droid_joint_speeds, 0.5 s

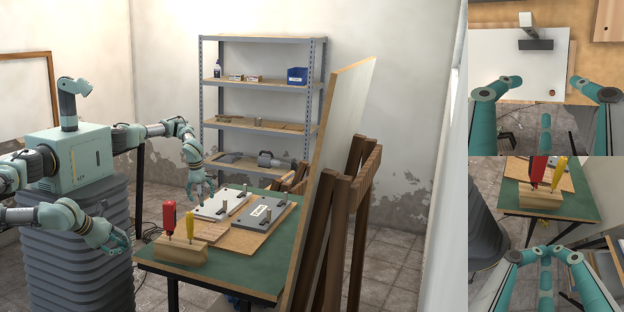R joints 84 73 -89 116 -79 54 -139, 456 -220 182, 23 71 -67, 92 -38 -9, 0, tips 0 -5 145, 5 7 148, -8 5 149. L joints 85 83 -95 130 -136 97 -38, 356 410 90, 13 8 -99, 53 -85 0, 86, tips 0 51 148, 44 -26 147, -44 -25 147. Torso joints 400. Base. Camera 1344 -1160 859, -44 85 -29, 88 47 1

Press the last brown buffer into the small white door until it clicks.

[0.00, 0.00, 0.00, 0.00, 0.00, 0.00, 0.00, 1.00, 0.000, 0.000, 0.000, 0.000, 0.000, 0.000, 0.000, 0.000, 0.000, 0.21, 0.05, 0.18, 0.19, -0.49, 0.31, -0.07, 0.37, 0.000, 0.000, 0.000, 0.000, 0.000, 0.000, 0.000, 0.000, 0.000, 0.000, 0.000, 0.000, 0.000]
